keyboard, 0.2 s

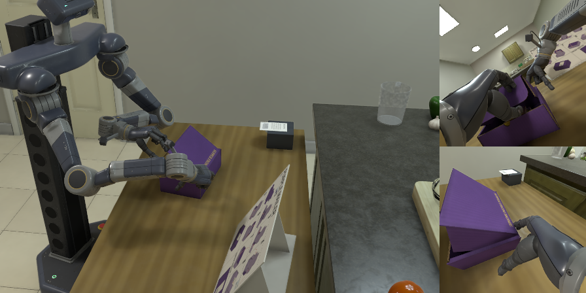R -93 941 1379, -26 87 43, 85 0 52, 96, tips 15 -12 123, 23 105 124, 6 106 126, -10 40 66, -21 39 60. L -211 873 1474, 68 66 -30, -63 75 21, 44, tips 15 -16 124, 24 -77 125, 6 -73 124, -10 -40 66, -21 -40 59. Base. Camera 1008, 0 50 87, 100 0 0

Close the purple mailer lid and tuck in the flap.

L> z3 index 0 -1 1 middle 0 -3 1
